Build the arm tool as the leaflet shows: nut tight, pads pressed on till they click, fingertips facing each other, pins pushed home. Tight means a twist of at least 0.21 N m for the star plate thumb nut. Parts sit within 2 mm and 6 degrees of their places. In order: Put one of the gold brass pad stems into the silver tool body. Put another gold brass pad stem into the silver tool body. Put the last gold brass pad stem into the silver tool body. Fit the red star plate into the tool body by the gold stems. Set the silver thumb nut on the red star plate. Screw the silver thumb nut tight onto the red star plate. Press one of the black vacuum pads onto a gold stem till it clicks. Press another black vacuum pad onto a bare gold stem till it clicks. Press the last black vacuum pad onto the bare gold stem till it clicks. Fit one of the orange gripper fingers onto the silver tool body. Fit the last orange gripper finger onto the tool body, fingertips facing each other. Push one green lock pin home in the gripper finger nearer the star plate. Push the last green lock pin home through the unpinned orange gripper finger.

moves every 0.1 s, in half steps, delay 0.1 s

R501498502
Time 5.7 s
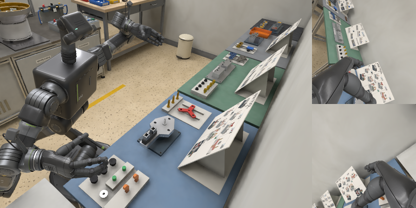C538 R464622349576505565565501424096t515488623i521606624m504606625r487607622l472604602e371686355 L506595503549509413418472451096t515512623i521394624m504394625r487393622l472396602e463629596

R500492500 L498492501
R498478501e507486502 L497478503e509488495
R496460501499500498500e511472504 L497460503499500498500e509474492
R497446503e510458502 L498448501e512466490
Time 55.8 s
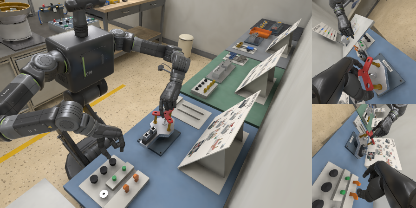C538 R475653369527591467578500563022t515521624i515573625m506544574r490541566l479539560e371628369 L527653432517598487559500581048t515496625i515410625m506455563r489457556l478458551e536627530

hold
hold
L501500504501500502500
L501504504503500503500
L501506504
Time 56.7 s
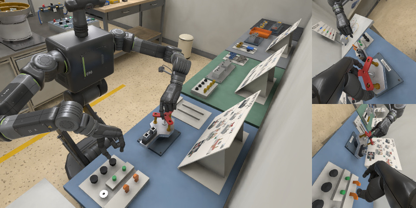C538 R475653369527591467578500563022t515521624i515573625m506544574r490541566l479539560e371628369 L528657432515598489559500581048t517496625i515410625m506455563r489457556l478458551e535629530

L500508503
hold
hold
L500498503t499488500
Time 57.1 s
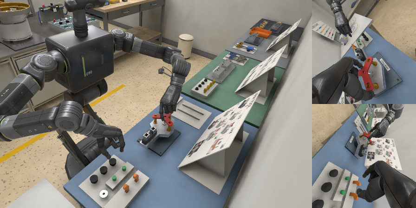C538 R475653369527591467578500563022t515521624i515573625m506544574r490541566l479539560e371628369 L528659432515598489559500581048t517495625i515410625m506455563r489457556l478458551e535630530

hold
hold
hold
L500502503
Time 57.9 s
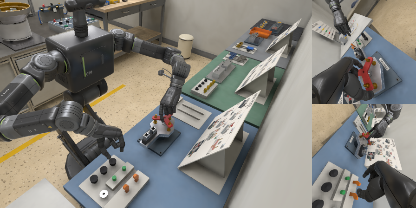C538 R475653369527591467578500563022t515521624i515573625m506544574r490541566l479539560e371628369 L528662432515598489559500581048t515495625i515410625m506455563r489457556l478458551e535631530

L500526503
L500520503
L500512503
hold
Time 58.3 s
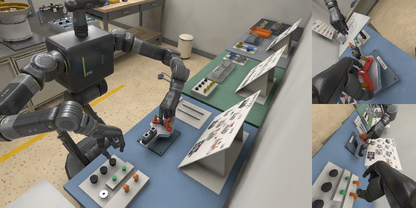C538 R475653369527591467578500563022t515521624i515573625m506544574r490541566l479539560e371628369 L528666432515598489559500581048t515495625i515410625m506455563r489457556l478458551e534634531

hold
hold
R494498487504506502500 Lt500494500i500506500
R488500469511516504500 L498496501t500499500i500500501
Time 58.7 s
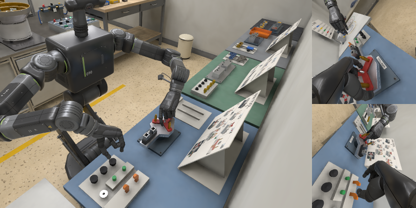C538 R475653369526591467578500562022t515521624i515573625m506544574r490541566l479539560e371628369 L528667432515598489559500581048t515495625i515410625m506455563r489457556l478458551e534634531

R481514448519530508500 Lt500501500i500499500
R478530435527540511500 L498494501t500502500i500499500
R476554429531546513500 L500488503t500502500i500498500
R479570432533548512500 L500476503t500503500i500498500
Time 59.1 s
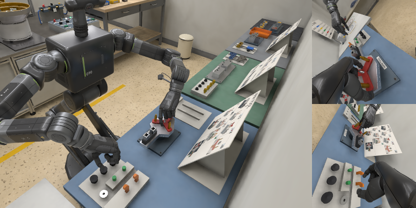C538 R471658357514597478591497542022t515521624i515573625m506544574r490541566l479539560e370628369 L528666432515598489559500581051t515497624i515408625m506455563r489457556l478458551e534634531

R482574445530544512500 L498458504t500504500i500497500m500501504r500500503l500501503
R486568457524538511500 L501444507t500497500i500502500m500501512r501502510l501503509
R491552473518528509500 L509440521499498498500t500490500i500509500e507466512
R494534487512518506500 L520446538496494495500t500489500i500512500l501501505
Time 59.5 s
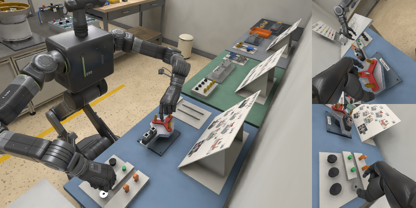C538 R467673347501600497599499513022t515521624i515573625m506544574r490541566l479539560e370632370 L528658433516598488559500581051t515498625i515407626m507457571r490459562l478461557e535631530

R497512497504510502500 L532460562497490493500t500489500i500511500
L543470581494486489500t500499500i500501500
L550480593493486488500t500494500i500505500m500500498r500500499l500500499
L552486597493484488500t500498500m500501500r499500500l500499500
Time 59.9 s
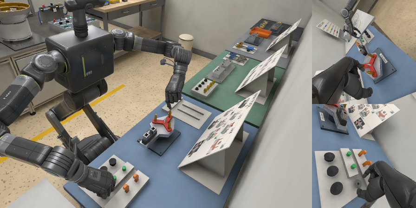C538 R466676345500600500600500507022t515521624i515573625m506544574r490541566l479539560e371633370 L536650446523596486552500585037t515488625i515417626m506456575r490459566l479461560e536626542

L551494595493484488500t500497500l500500501
L552502597494484487500t500499500i500503500r500500501l500500501e474492601
L550506591496486488500t500493499i500507499m500500498r500500499l500500499e470486594
L548508585494486489500t500499500i500500499m500499500r500501500l500500499
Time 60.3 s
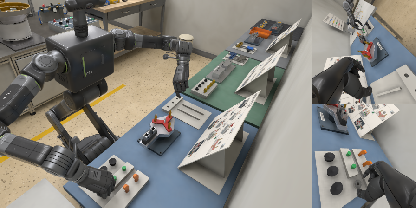C538 R466676346500600500600500507022t515521624i515573625m506544574r490541566l479539560e371633370 L547649466533593485542499591030t515485625i515423626m506457574r490459566l478461560e532626564

L536506566495490491500i500498500
L524502545498494494500m500500501r500500501
L509500521
L503500507500498500500
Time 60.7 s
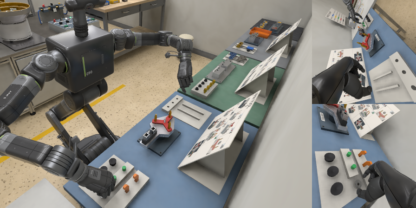C538 R466676346500600500600500507022t515521624i515573625m506544574r490541566l479539560e371633370 L554650478539591485537500593029t515484625i515423625m506456574r490460566l478461559e526624578

hold
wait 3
R498496501 L497498500
L499498498
hold
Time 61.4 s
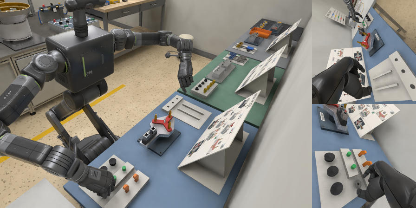C538 R466676346500600500600500507022t515521624i515573625m506544574r490541566l479539560e371633370 L554651478539591485536500593029t515484625i515423625m507457574r490460566l478461559e526624579

hold
hold
R500506503
R500518503
R501530502
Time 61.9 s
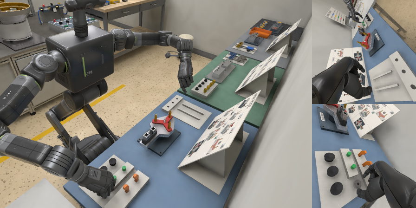C538 R466676346500600500600500507022t515521624i515573625m506544574r490541566l479539560e371633370 L554651478539591485536500593029t515484625i515423625m507457574r490460566l478461559e526624579

R500532500t500503500i500498500 L498498501
R500526500t500506500i500496500
R498516501i500496500
R500506503t500505500i500496500
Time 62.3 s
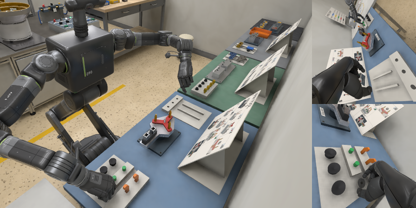C538 R467683346500600500600500507019t515523624i515571625m506544574r490541566l479539560e371635370 L554651478539591485536500593029t515484625i515423625m507457574r490460566l478461559e526624579

Rt500504500i500496500
Rt500499500i500496500
Rt500502499i500498499
Rt500506498i500494498m500500499r500500499l500500499
